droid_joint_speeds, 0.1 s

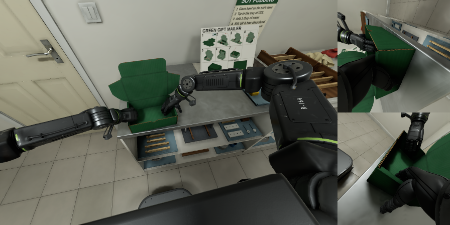R joints 91 39 -114 90 114 -42 -48, 511 -119 20, 1 -12 -99, 10 99 -11, 77, tips 13 -5 105, 17 83 105, 2 85 106, -10 84 102, -23 84 88. L joints 74 48 -99 112 43 -35 -19, 521 102 24, 62 12 -77, -4 99 13, 3, tips 11 -30 103, 16 -46 103, 3 -46 104, -10 -45 101, -23 -45 91. Torso joints 711. Base. Head -12 52. Camera 120 -15 534, 61 -13 -79, -21 -98 0

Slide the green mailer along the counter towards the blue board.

[0.00, 0.00, 0.00, 0.00, 0.00, 0.00, 0.00, 0.23, 0.000, 0.000, 0.000, 0.000, 0.000, 0.000, 0.000, 0.000, 0.000, 0.000, 0.000, 0.000, 0.000, 0.000, 0.000, 0.00, 0.00, 0.00, -0.01, 0.00, 0.00, 0.00, 1.00, 0.000, 0.000, 0.000, 0.000, 0.000, 0.000, 0.000, 0.000, 0.000, 0.000, 0.000, 0.000, 0.000, 0.000, 0.000, -0.001, 0.000, 0.000, 0.00, 0.00, 0.00]
